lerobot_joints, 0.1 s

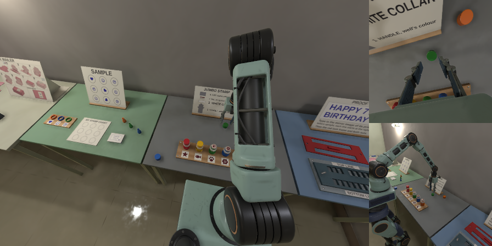R joints -14 53 -23 95 30 38 -25, 552 -26 74, -1 0 -100, 0 -100 0, 52. Torso joints 406. Base. Camera -8 149 772, 57 11 -81, 19 -98 0
{"j1.pos": -13.7, "j2.pos": 53.0, "j3.pos": -22.7, "j4.pos": 95.4, "j5.pos": 30.1, "j6.pos": 38.2, "j7.pos": -25.3, "grip.pos": 38, "t1.pos": 405.7, "forward.pos": 0.0, "left.pos": 0.0, "turn_left.pos": 0.0}

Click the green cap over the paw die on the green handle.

{"j1.pos": -12.5, "j2.pos": 54.8, "j3.pos": -22.1, "j4.pos": 93.6, "j5.pos": 30.3, "j6.pos": 37.6, "j7.pos": -25.8, "grip.pos": 38, "t1.pos": 405.8, "forward.pos": -0.1, "left.pos": 0.0, "turn_left.pos": 0.0}
